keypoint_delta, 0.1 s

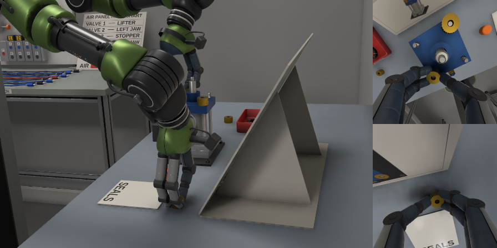R -34 370 788, -3 100 -6, -44 -7 -90, 11, tips 0 -13 143, 12 15 145, -12 15 146. L -21 239 1095, 5 100 2, -77 5 -63, 11, tips 0 15 144, 12 -14 145, -12 -14 144. Base. Camera 387, -2 28 96, 100 5 0

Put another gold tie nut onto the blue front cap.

R500488500495499491505501511t500519491i500484493m500481492 L500502499507499509490500495t500471484i500526486m500524488 B500500500
